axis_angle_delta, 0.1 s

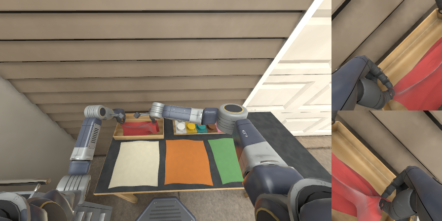R 584 64 92, -1 3 -100, 98 20 0, 0, tips 16 38 123, 17 53 125, 7 45 63, -10 43 56, -22 41 51. L 585 263 93, 0 -3 -100, -98 22 0, 0, tips 16 -38 123, 18 -51 124, 7 -45 63, -10 -43 56, -22 -41 51. Base. Camera 115 -2 673, 70 -3 -72, -4 -100 0

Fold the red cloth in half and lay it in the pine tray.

right position: 0.1 0.0 0.0; rotation: 0.99 0.16 0.04 0.1; gripper: 0.1; thumb: 0.0 1.1 -0.4; index: 0.2 -1.1 -0.5; middle: 0.0 -0.1 0.1; ring: 0.0 0.0 0.0; little: 0.0 0.0 0.0
left position: 0.1 0.0 0.0; rotation: 1.00 -0.01 0.01 0.1; thumb: 0.0 -1.0 -0.3; index: 0.0 0.8 -0.3; middle: 0.0 0.0 0.0; ring: 0.0 0.0 0.0; little: 0.0 0.0 0.0
base: 0.0 0.0 0.0
